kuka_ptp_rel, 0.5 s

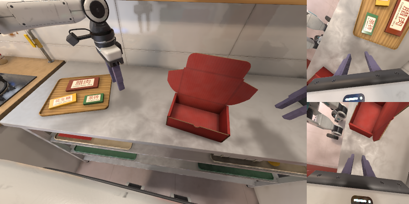R joints 127 69 -119 98 -65 88 -71, 437 -351 140, 0 23 -97, 99 12 3, 30. L joints 110 45 -106 94 104 -88 4, 491 242 106, 0 -1 -100, 68 73 -1, 55. Torso joints 271. Base. Head 12 50. Camera 146 15 436, 63 13 -77, 20 -98 0

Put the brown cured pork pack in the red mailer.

R: PTP_REL {A1 1.23, A2 3.04, A3 -0.59, A4 -3.15, A5 -0.09, A6 0.53, A7 8.07}
L: PTP_REL {A1 -2.26, A2 10.72, A3 -1.77, A4 -14.89, A5 -3.34, A6 -1.36, A7 -38.58}
L: GRIP(100.7)
